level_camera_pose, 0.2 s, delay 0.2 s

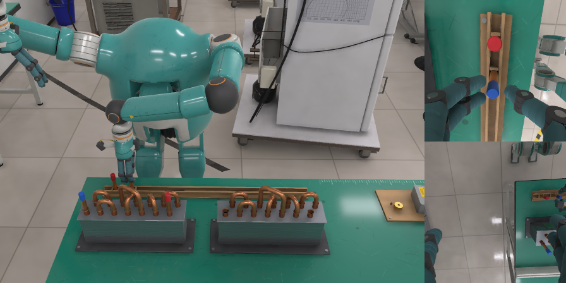R -546 546 993, 0 100 0, 100 0 -3, 126, tips 0 -75 146, 12 74 147, -12 74 147. L -271 869 962, 1 100 -1, 4 1 100, 21, tips 0 20 145, 12 -19 147, -12 -19 147. Base. Camera 1748, -1 61 79, 100 1 0
R363637498500600500600500497126t500500500i500500500m500500500 L432717491501600499504501600021t500500500i500500500m500500500 B500500500

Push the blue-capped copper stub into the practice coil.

L432718491501600499504501600012t500495500i500506500m500505500
